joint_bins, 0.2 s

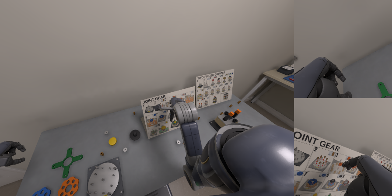R joints 57 10 -54 138 -13 -100 22, 390 -288 252, 15 -9 -98, 85 -49 18, 96, tips 15 -11 123, 24 103 125, 7 105 125, -10 41 66, -21 39 59. L joints 82 27 -37 116 38 -91 -15, 405 440 252, 17 3 -99, -97 -17 -17, 14, tips 15 -26 124, 15 -68 125, 7 -43 74, -10 -40 66, -22 -39 59. Torso joints 663. Base. Head -20 46. Camera 108 -27 726, 65 -24 -72, -34 -94 0

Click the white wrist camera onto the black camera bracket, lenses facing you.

done
